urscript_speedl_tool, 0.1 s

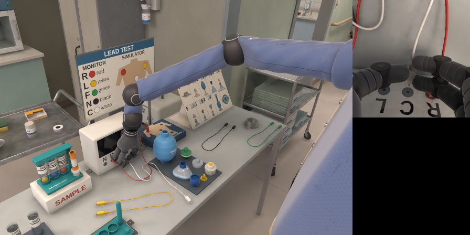R -207 810 990, -18 97 17, -64 1 -77, 3, tips 0 -14 159, 15 10 161, -15 13 162. Base. Camera 862, 1 50 86, 100 -2 0

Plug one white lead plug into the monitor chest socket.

speedl(in_tool([-0.022, -0.004, 0.002, 0.00, 0.00, 0.00]), a=5)
rq_move(255)
set_thumb([0.000, 0.000, 0.000])
set_index([0.000, 0.000, 0.000])
set_middle([0.000, 0.000, 0.000])
set_base([0.000, 0.000, 0.00])
